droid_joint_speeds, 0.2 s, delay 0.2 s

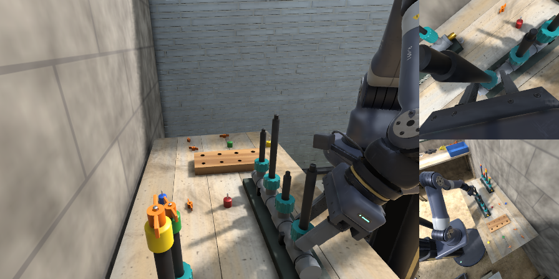R joints -55 46 84 -44 52 -72, 448 345 95, 51 -23 -83, -41 -91 0, 49. Torso joints 514. Base. Camera 628 636 401, -7 -92 -39, -99 10 -4

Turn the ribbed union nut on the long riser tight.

[-0.02, 0.18, -0.36, 0.26, 0.53, 0.34, 0.74, 0.000, 0.000, 0.000, 0.00]
